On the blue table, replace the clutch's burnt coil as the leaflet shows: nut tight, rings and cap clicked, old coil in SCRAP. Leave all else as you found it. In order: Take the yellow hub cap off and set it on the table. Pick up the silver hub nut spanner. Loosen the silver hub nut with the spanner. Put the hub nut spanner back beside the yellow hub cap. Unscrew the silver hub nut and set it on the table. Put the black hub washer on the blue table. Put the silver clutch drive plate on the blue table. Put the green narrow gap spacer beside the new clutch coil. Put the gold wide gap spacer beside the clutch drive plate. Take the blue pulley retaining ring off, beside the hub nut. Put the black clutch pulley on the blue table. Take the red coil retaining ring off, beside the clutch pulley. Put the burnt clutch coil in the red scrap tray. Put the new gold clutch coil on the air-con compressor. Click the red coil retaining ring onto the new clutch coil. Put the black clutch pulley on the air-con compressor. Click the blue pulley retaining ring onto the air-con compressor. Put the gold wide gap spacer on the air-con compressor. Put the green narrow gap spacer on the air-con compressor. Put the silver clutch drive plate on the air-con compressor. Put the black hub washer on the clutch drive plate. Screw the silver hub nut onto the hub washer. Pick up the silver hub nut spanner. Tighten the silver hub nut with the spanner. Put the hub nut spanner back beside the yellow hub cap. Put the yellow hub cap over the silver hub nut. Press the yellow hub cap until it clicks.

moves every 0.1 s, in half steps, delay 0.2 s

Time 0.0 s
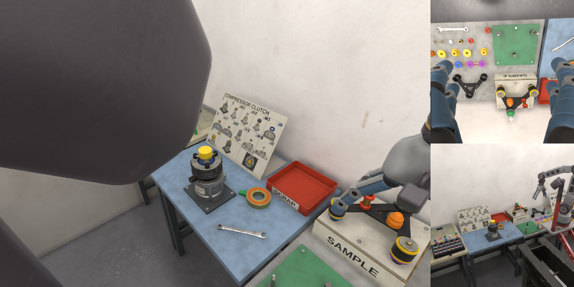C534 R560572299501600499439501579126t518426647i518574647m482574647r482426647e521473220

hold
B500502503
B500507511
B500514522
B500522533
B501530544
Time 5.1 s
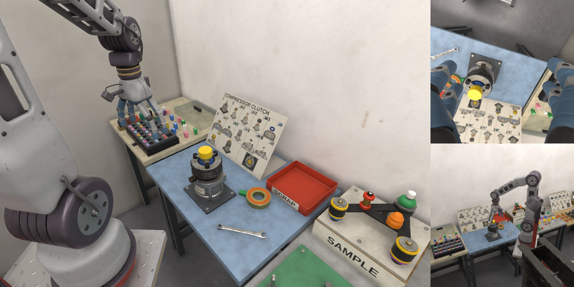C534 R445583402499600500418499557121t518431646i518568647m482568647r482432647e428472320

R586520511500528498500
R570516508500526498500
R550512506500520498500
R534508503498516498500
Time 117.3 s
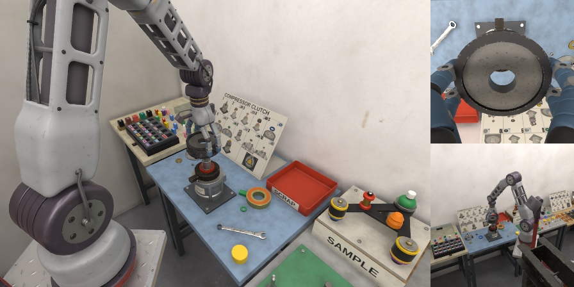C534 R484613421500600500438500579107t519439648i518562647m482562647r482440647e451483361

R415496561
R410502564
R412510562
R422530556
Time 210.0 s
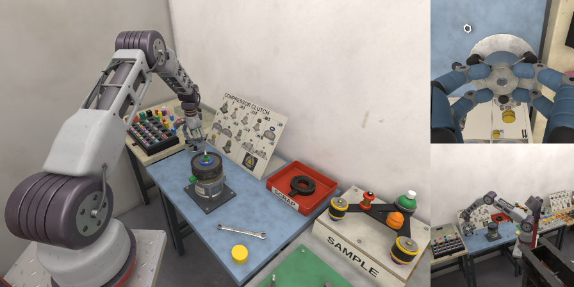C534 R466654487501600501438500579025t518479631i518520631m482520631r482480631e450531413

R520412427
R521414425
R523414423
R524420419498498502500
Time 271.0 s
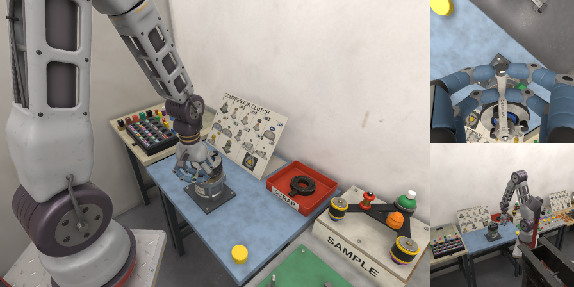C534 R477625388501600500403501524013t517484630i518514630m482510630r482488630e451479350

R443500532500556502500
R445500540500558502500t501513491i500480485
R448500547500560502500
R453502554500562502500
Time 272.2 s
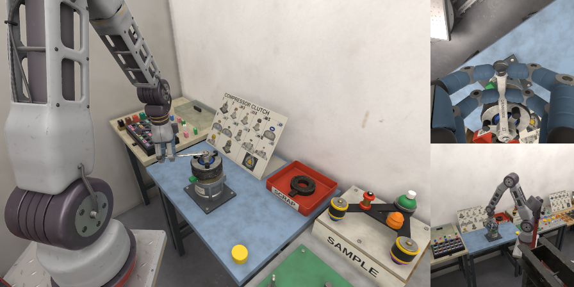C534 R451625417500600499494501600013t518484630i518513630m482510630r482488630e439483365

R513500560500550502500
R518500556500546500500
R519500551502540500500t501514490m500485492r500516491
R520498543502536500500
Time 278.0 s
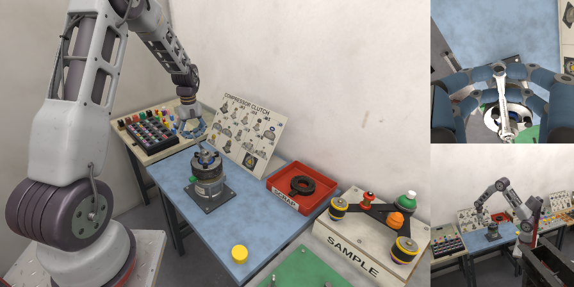C534 R471625451501600498594500535013t516482630i518512629m482510631r482488630e450497386

R519500508502512500500
R521500508500512500500
R521498508502512500500
R521500508502512498500
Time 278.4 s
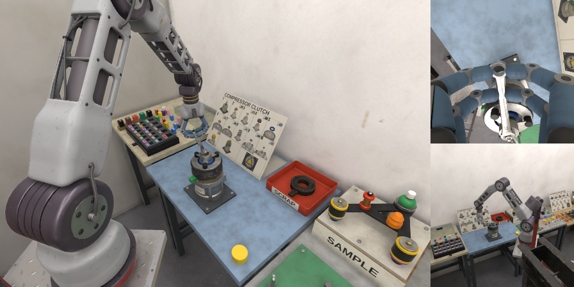C534 R473625452500600498596500528013t516482630i518512629m482510631r482488630e451498386

R521500508502512498500
R521500506502510500500
R521498506502512500500
R521498506500512500500
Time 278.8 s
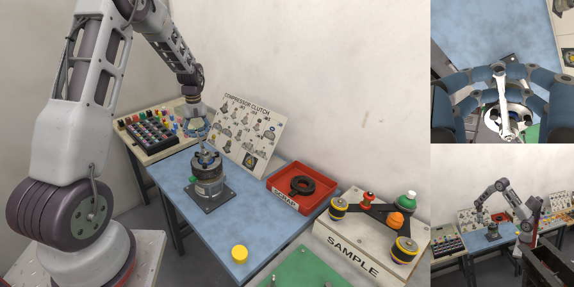C534 R476625453501600498598500521013t516482630i518512629m482510631r482488630e452499387

R521500506500512500500
R500500500500500500500t502515492i500484489m500483486r500518487
hold
hold
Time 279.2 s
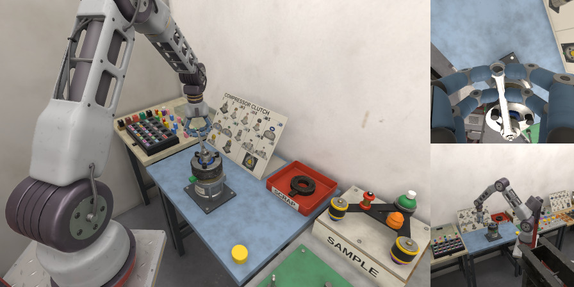C534 R477626453500600497599500515013t516481630i518510629m482510631r482488630e453500387

hold
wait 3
R508498502
R510498502500506500500
R514500503500510500500
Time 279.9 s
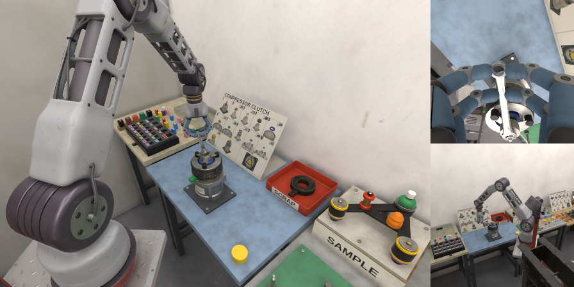C534 R476626453501600498598500517013t518482631i518511629m482510631r482488630e453499387

R516498503500510500500
R516498503498510500500
R517498505500510500500
R519498506500510498500
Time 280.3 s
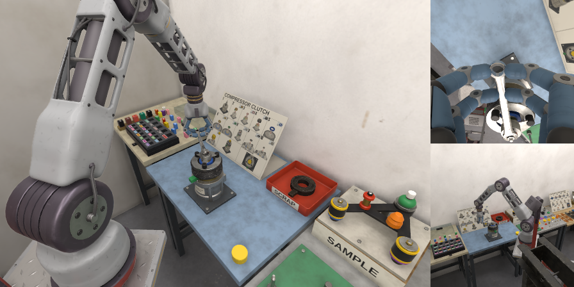C534 R477626453500600498599500514013t518481631i518510629m482510630r482488630e453499387

R500500500500500500500
hold
hold
hold
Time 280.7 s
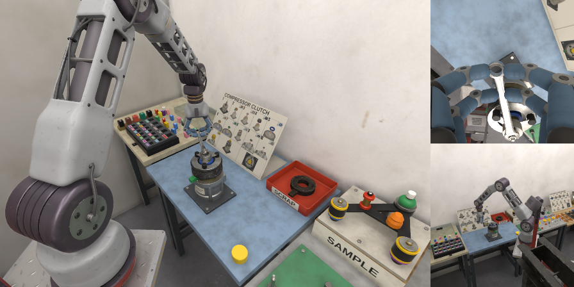C534 R477626453501600498599500512013t518480631i518510629m482510630r482488630e453499387

hold
hold
R500498498498496500500
R494498497498490500500
R489500496500488502500
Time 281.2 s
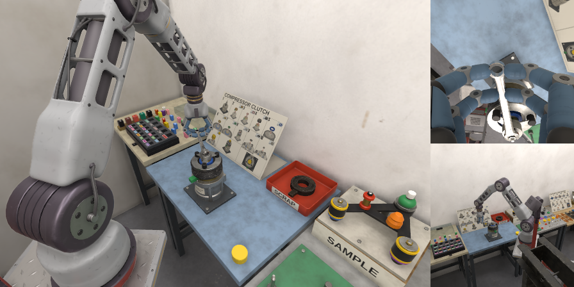C534 R477626453500600498599500513013t518480631i518510629m482510630r482488630e453499387

R487500493500490502500
hold
R496500497i500482489m500482488r500518489
hold
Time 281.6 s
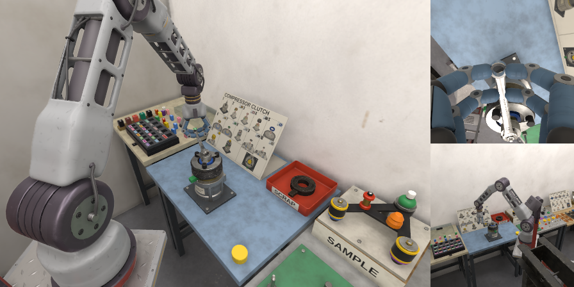C534 R474626452500600498598500522013t518482631i518511629m482511630r482488629e452499387

hold
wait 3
R497500504
R495500507
R492498511
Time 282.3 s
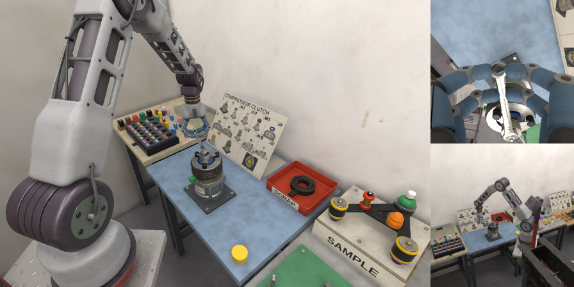C534 R474626452500600497598500522013t518482631i518511629m482511630r482489630e452499387

R492498511
R494498511
R494498511
R492498511
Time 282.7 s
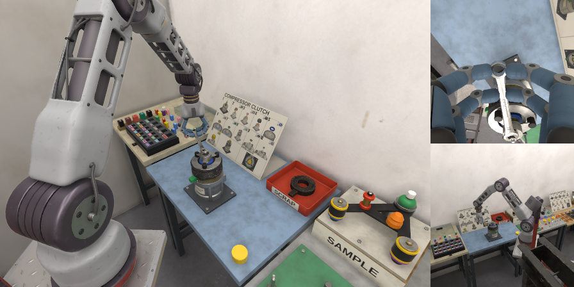C534 R473626454500600497598500522013t518482631i518511629m482511630r482489630e451499388

R492498511
Rt500513493i500481487m500482487
hold
hold
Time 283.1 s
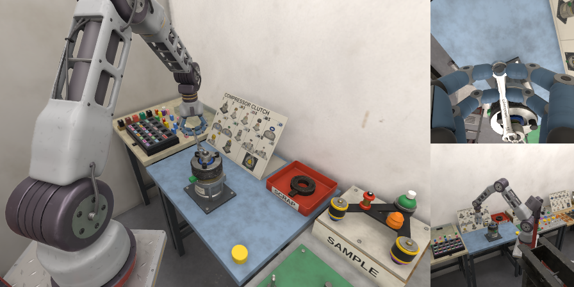C534 R471625456500600497598500521013t518483630i518512630m482511631r482489629e450500388

R497488504500498500500
R495474505
R496466501500498500500
R502466490500498500500i500481486r500517490
R511474465500490500500
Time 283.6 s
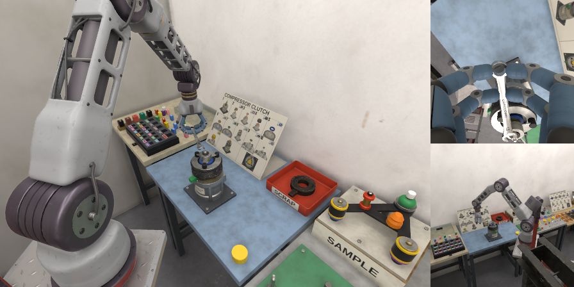C534 R471623456500600497598500522013t518483631i518512630m482511631r482489629e450499388

R522484441500484500500
R531492416500478500500
R535494403500474500500
R537494395500468502500
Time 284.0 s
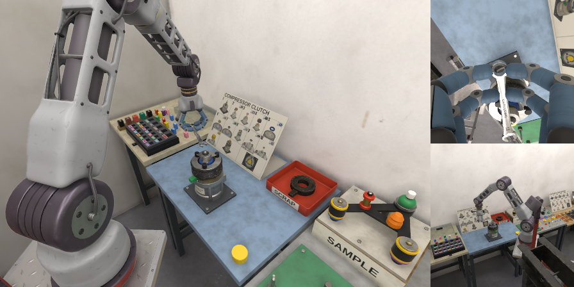C534 R473618450500600498596500528013t518483631i518512630m482511631r482489629e450494381

R539496394498466502500
R541496392498464500500i500480485r500516490
R539494394498464500500
R539494394500462500500
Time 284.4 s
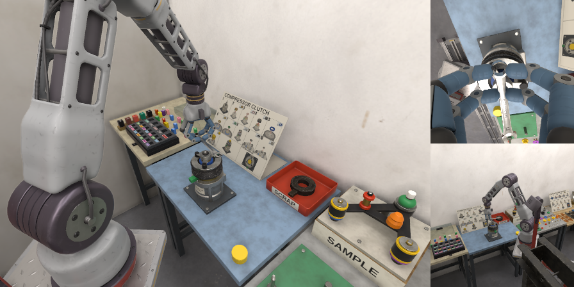C534 R481616429500600498587501548013t518483631i518512630m482511631r482489629e452487368

R539496394500462500500
R539496394498462500500
R539496395498462500500
R536500401498464500500
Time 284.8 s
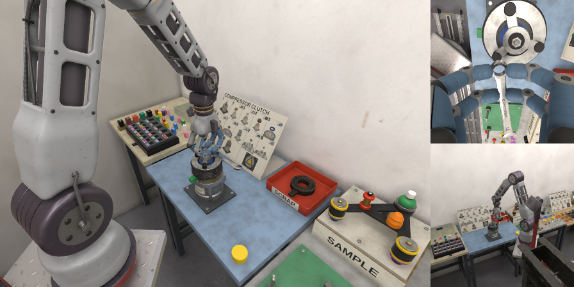C534 R489615406500600498571501570013t518483631i518512630m482511630r482489629e453481355

R532510410498466500500
R526534430498468500500
R521558447498470500500
R513586466498474500500
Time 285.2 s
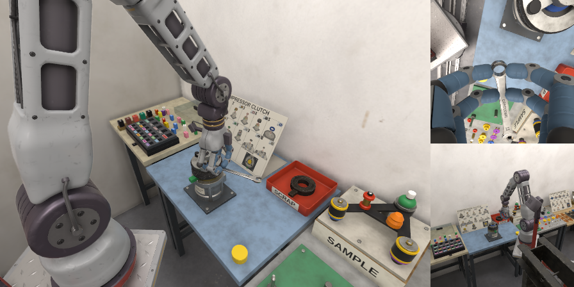C534 R497616385500600498551502586013t518483631i518512630m482511630r482489629e454479345

R506602481498480500500
R503612493500488500500
R503612494t501512494i500480484m500481486r500516491
R503612496
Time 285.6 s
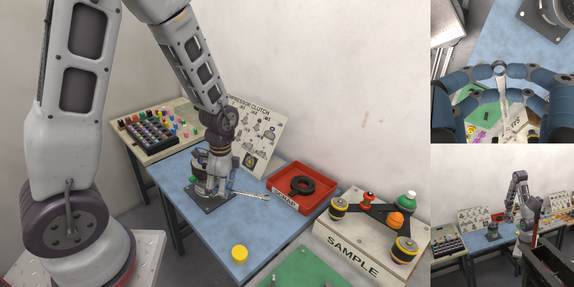C534 R500632377500600497533503594013t518483631i518512630m482511630r482489629e467484351

R500606498
R500574500
R500536500
R500514500
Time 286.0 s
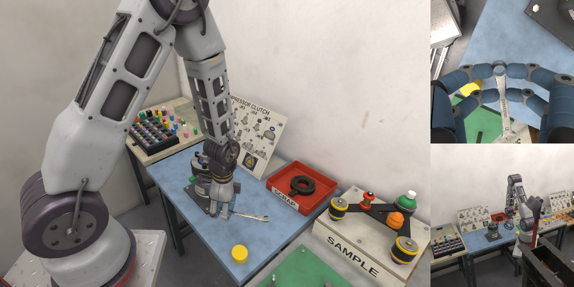C534 R500656376499600497531503595013t519483630i518512629m482511630r482488630e485500365

R500514500
R500514500
R502514500498500498500
R502514498
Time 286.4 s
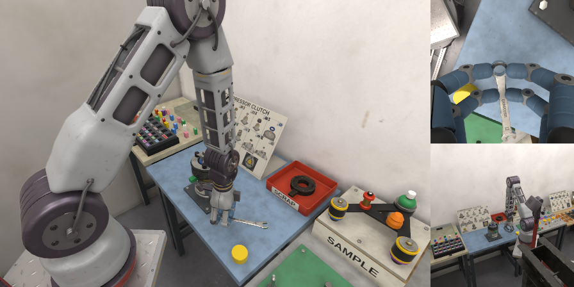C534 R500662376500600498531502595013t519483630i518512629m482511630r482488630e489505368

R502514500
R500514500
R502514500
R502514500
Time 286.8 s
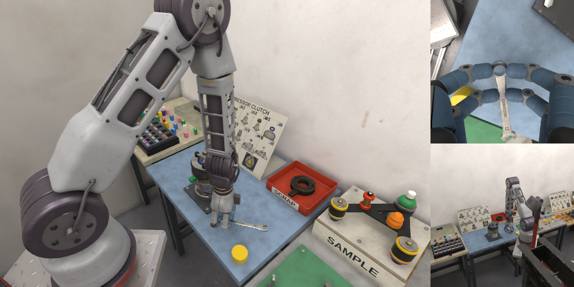C534 R500665376500600497531503595013t519483630i518512629m482511630r482488630e491508370

R500514500
R498512500
R500506500500500498500e503506505
hold
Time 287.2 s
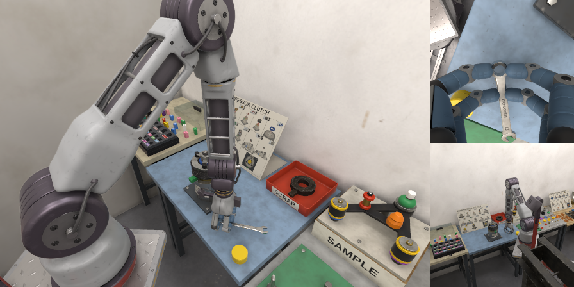C534 R500668376499600497531503595013t519483630i518512629m482511630r482488630e493511371

hold
R500512508
Rt499512495i500480483r501516492
hold
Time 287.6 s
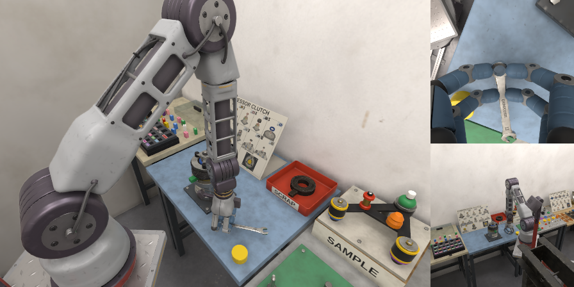C534 R500670376500600497531503595013t519483630i518512629m482511630r482488630e494512372

hold
Ri501479482r501516492
hold
R498502502500500500500
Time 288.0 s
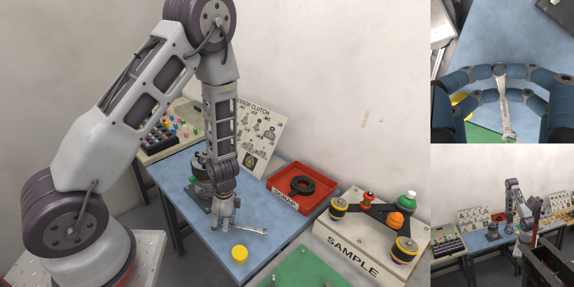C534 R500669376500600497531503595013t518483631i518512629m482511630r482488630e494512371

R496502501
R496504501502500502500
R496504501
R496506501502500502500
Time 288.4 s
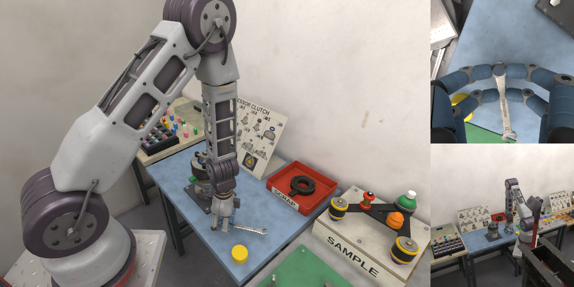C534 R500670376499600497531503595013t518482631i518512629m482511630r482488630e493512372

R495506503502500502500
R495506503
R497506504502500500500
R497506504
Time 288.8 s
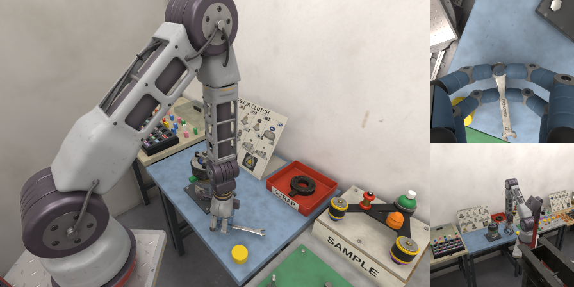C534 R499671376497600498531502595013t518482631i518512629m482511630r482488630e494513372

R500506502
R501506504502500498500
R502506502
R502508500503500496500
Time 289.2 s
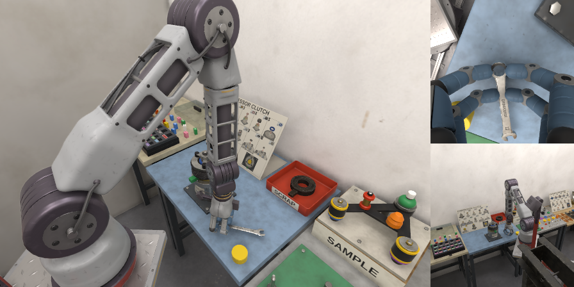C534 R498672377496600499531502595013t518482631i518512629m482511630r482488630e495514373

R502508500e507506503
R503504496501502496500e513502507
R505502497e517502509
R504506499501500496500e516504511
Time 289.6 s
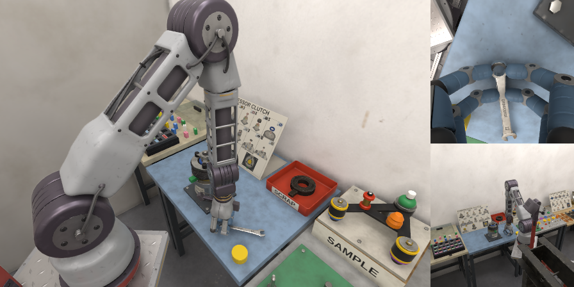C534 R499674378497600500531501595013t518482631i518512629m482511630r482488630e494516372

R502504498501500494500e514502511
R502502498e512502512
R500502498e512500512
R500502498501500494500e512500512
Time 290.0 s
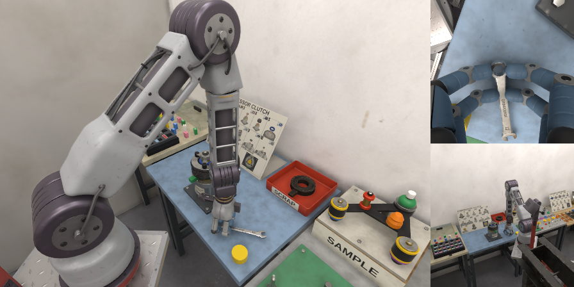C534 R500675377497600500532501595013t518482631i518512629m482511630r482488630e495517372

Re510500512
Re510500512
Re510500512
Re510500512
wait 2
R500504500502500498500
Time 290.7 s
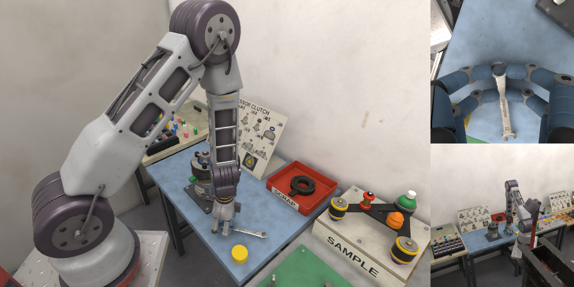C534 R500675377497600499532502595013t518482631i518512629m482511630r482488630e495517372

R499502496
R500504498502500502500
R500508502
R500506502502500500500
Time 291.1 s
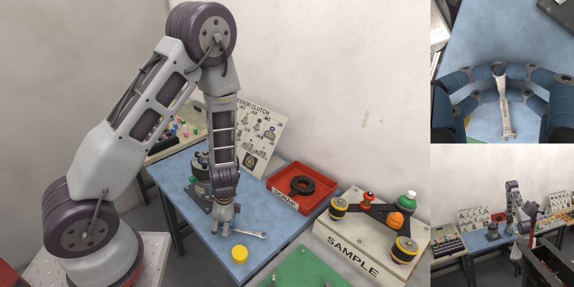C534 R500675377498600500532500595013t518482631i518512629m482511630r482488630e494518371

R500506502500500498500i500479481r500515493
R500506500
R498508500499500496500
Rt501509495i500484487m500487491r500511495e500506508
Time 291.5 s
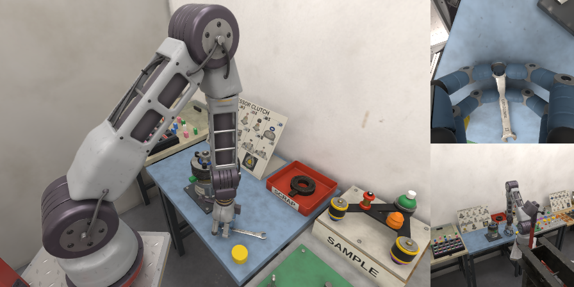C534 R500676377498600501532500595013t518482632i518512629m482511630r482488630e495519371

Rt500503499i500495497m500496498r500504499e505504507
R499502496500500498500t500499500i500500501m500500501r500500501
Rm500501500
Rt500499500i500501500r500499500
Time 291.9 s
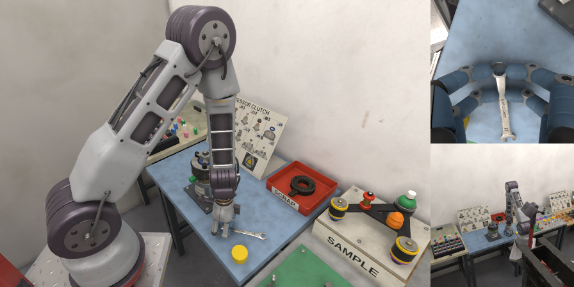C534 R500676377499600500532500595014t518482632i518512629m482510630r482488630e493518371

Rt500499500m500502500r500499500
R500504500t500497500i500503500m500504500r500496500
Rt500493500i500509500m500511500r500490500
Rt500491500i500511501m500512500r500489500
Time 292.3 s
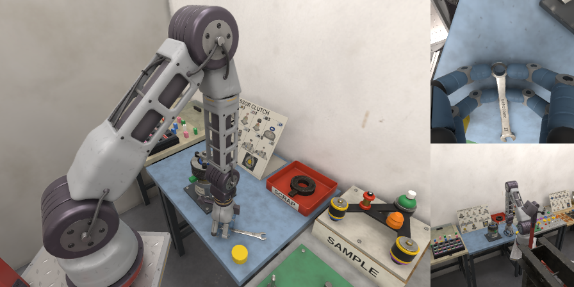C534 R500677377500600500532500595017t518480631i518513630m482512630r482487630e495519372

Ri500507501m500508500r500493500
Rt500495500
R500498500t501497501
R500492500t501496500
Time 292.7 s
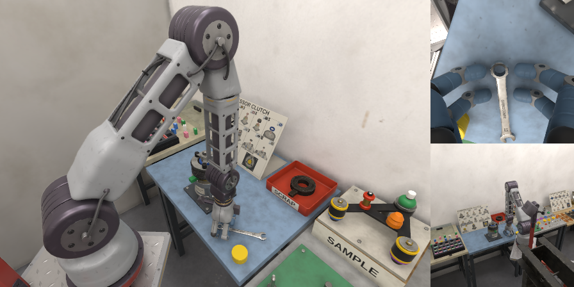C534 R500677377500600500532500595033t518473630i518523630m482523630r482477630e495519372

R500480500t500501500
R500464500
R500448498500494500500t500499500i500507500m500507500r500493500
R502436492500476500500t500495502i500510502m500510502r500490502
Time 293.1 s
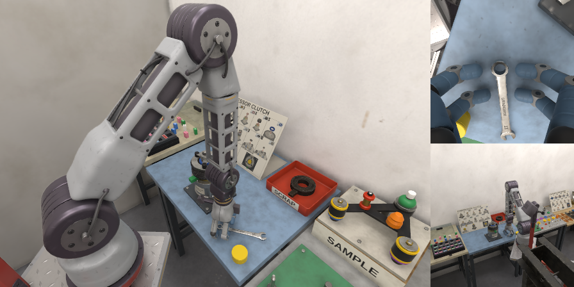C534 R500675377500600500532500595037t519470631i518523631m482524630r482476630e493518371

R507432483500454500500i500509502
R516444462500434500500
R526460440500424500500
R534482419500420500500
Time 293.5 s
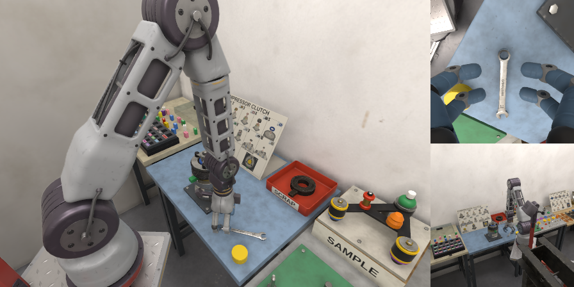C534 R501663375500600500515500599048t518467632i518531632m482532632r482468632e485507364

R538498412500422500500
R534518421498430500500
R526528440498442500500
R515532466498466500500
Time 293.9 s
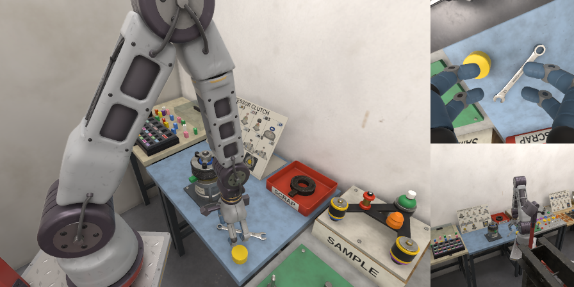C534 R507658360500600501461499592051t518466633i518533633m482533632r482467632e486503350

R507528485
hold
R502506500
R500500500
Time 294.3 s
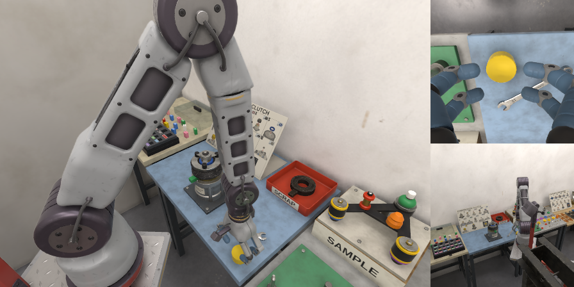C534 R511664351500600500438500579051t518466633i518533633m482533632r482467632e494507346

hold
hold
R500502500
R500512500
